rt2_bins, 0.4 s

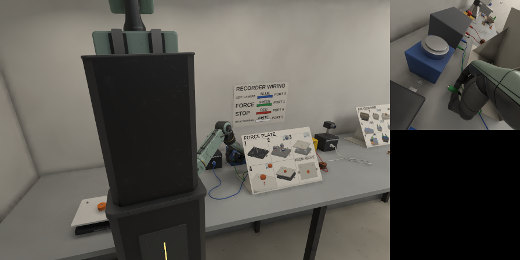R 337 -486 880, 13 16 -98, -12 -98 -17, 1, tips 22 41 128, 24 69 131, 8 54 76, -14 52 67. Base. Camera -604 28 1480, 90 -27 -34, -30 -95 -3

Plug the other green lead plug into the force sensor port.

0 132 89 116 110 133 130 255 128 128 128 128 128 128 128 128 128 128 128 128 128 128 128
